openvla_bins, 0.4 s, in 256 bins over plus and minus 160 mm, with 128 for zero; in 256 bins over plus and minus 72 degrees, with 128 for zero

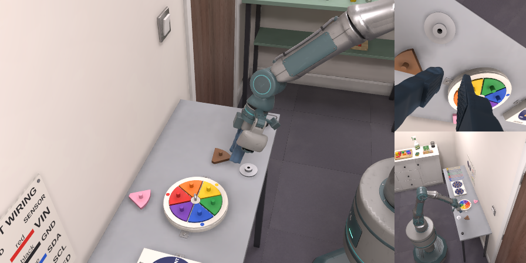R 112 75 1150, -29 82 50, -7 50 -86, 26. Camera 910, -4 -76 -65

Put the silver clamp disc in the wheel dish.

151 130 156 130 155 150 82
